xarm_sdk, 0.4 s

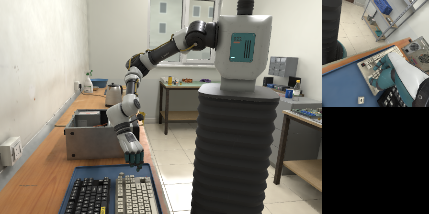R 252 -373 71, -1 -1 -100, 56 83 -1, 14, tips 15 26 124, 16 67 125, 7 43 74, -10 41 65, -22 40 59. Base. Camera 1072 -59 529, -94 -25 -24, -26 97 3
arm.set_servo_cartesian([251.9, -372.7, 71.2, -179.5, 0.0, 145.8])
arm.set_gripper_position(123)
arm.move_thumb(15.4, 26.4, 124.2)
arm.move_index(15.6, 67.2, 125.4)
arm.move_middle(6.6, 43.3, 73.6)
arm.move_ring(-9.7, 40.6, 65.2)
arm.move_little(-21.7, 39.5, 58.6)
base.move(0.0, 0.0, 0.0)

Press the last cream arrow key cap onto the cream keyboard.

arm.set_servo_cartesian([241.8, -401.0, 67.7, -180.0, 0.1, 118.8])
arm.set_gripper_position(122)
arm.move_thumb(15.2, 26.6, 123.9)
arm.move_index(15.3, 66.8, 125.9)
arm.move_middle(6.6, 43.4, 73.2)
arm.move_ring(-9.7, 40.6, 65.6)
arm.move_little(-21.7, 39.6, 59.2)
base.move(0.2, 0.0, 0.0)
